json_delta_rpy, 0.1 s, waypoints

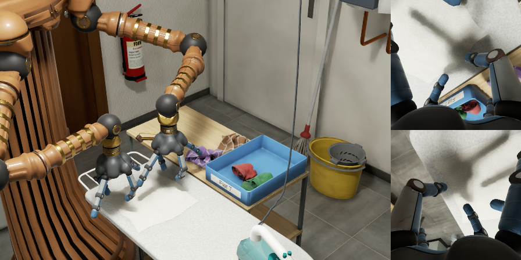R 439 -248 937, 0 0 -100, 100 -6 0, 60, tips 0 -40 179, 146 0 157, 0 40 179, -145 0 158. L 565 -61 940, -1 0 -100, -89 45 1, 61, tips 0 40 179, 145 0 158, 0 -40 179, -146 0 158. Base. Camera 1269 -1575 2124, -32 80 -52, 93 36 -2

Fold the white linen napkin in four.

{"right": {"position": {"x": 17.6, "y": -4.0, "z": -5.0}, "rotation": {"roll": -0.2, "pitch": 0.0, "yaw": -8.2}, "thumb": {"thumb_x": 0.0, "thumb_y": -0.4, "thumb_z": -0.2}, "index": {"index_x": 0.2, "index_y": 0.0, "index_z": -0.3}, "middle": {"middle_x": 0.0, "middle_y": 1.3, "middle_z": 0.1}, "ring": {"ring_x": -0.3, "ring_y": 0.0, "ring_z": -0.3}}, "left": {"position": {"x": 12.9, "y": -5.8, "z": -10.0}, "rotation": {"roll": -0.3, "pitch": -0.4, "yaw": 4.9}, "index": {"index_x": 0.4, "index_y": 0.0, "index_z": -0.6}, "middle": {"middle_x": 0.6, "middle_y": -0.5, "middle_z": 0.3}, "ring": {"ring_x": 0.2, "ring_y": 0.0, "ring_z": 0.1}}, "base": {"forward": 0.0, "left": 0.1, "turn_left": 0.0}}
